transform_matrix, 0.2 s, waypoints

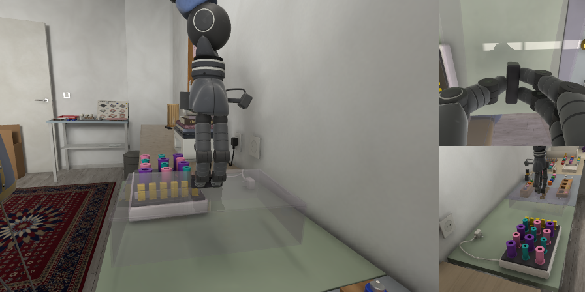R 673 -341 164, 0 -5 -100, -9 -99 5, 11, tips 0 -16 175, 15 17 178, -15 17 177. Base. Camera 556 -750 301, 32 93 -18, 95 -32 4
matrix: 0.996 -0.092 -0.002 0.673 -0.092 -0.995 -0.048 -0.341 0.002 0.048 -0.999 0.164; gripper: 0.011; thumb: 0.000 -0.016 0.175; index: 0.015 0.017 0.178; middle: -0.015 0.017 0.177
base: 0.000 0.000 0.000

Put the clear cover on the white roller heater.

matrix: 0.927 -0.374 -0.014 0.665 -0.374 -0.926 -0.041 -0.283 0.002 0.043 -0.999 0.219; gripper: 0.000; thumb: 0.000 0.024 0.149; index: 0.015 -0.016 0.161; middle: -0.015 -0.016 0.160
